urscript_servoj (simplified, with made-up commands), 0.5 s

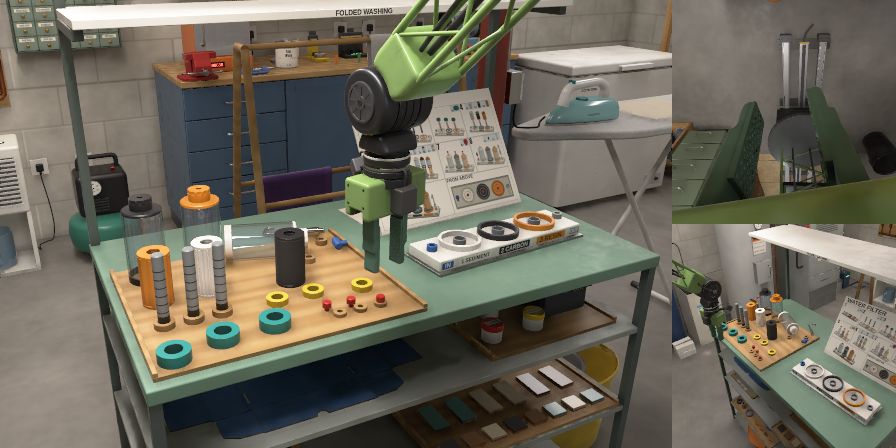R joints -13 26 106 0 48 -4, 756 157 170, -1 0 -100, 28 -96 0, 38. Torso joints 546. Base. Camera -22 571 592, 85 -37 -38, -40 -92 0
servoj([-0.2221, 0.4524, 1.8560, 0.0021, 0.8389, -0.0673])
rq_move(161)
set_torso([0.546])
set_base([0.000, 0.000, 0.0000])

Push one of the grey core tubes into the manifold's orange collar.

servoj([-0.2849, 0.5896, 1.5846, 0.0032, 0.9641, -0.2333])
set_base([0.000, 0.000, 0.0002])
